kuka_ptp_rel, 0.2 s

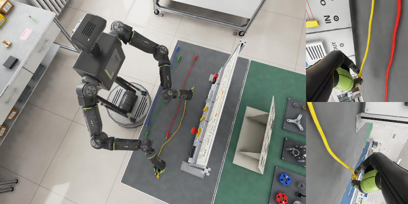R joints 35 50 -38 84 0 -61 5, 586 -517 49, 12 -81 -57, 99 16 -1, 0, tips 12 36 125, 17 58 126, 6 44 64, -10 40 58, -21 40 52. L joints 64 6 -83 71 4 -94 31, 609 95 49, 19 79 -59, -97 25 2, 0, tips 13 -36 125, 16 -58 127, 6 -44 64, -10 -41 57, -22 -41 52. Torso joints 439. Base. Camera 605 -412 1290, -17 26 -95, 93 36 -7

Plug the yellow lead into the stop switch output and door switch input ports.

R: PTP_REL {A1 1.99, A2 1.70, A3 -3.60, A4 5.76, A5 4.46, A6 -0.91, A7 -10.42}
R: SET_thumb({thumb_x 1.1, thumb_y 1.9, thumb_z -0.8})
R: SET_index({index_x 0.0, index_y -1.5, index_z -1.1})
R: SET_middle({middle_x 0.0, middle_y 1.0, middle_z 0.0})
R: SET_ring({ring_x 0.3, ring_y 1.7, ring_z -0.7})
R: SET_little({little_x -0.3, little_y 0.8, little_z -1.0})
L: PTP_REL {A1 2.66, A2 5.87, A3 -2.13, A4 8.50, A5 4.72, A6 3.10, A7 -9.35}
L: GRIP(0.0)
L: SET_thumb({thumb_x 0.5, thumb_y -2.1, thumb_z -0.7})
L: SET_middle({middle_x 0.0, middle_y -1.0, middle_z 0.0})
L: SET_ring({ring_x -0.9, ring_y -1.7, ring_z -0.5})
L: SET_little({little_x -0.3, little_y -0.9, little_z -1.1})
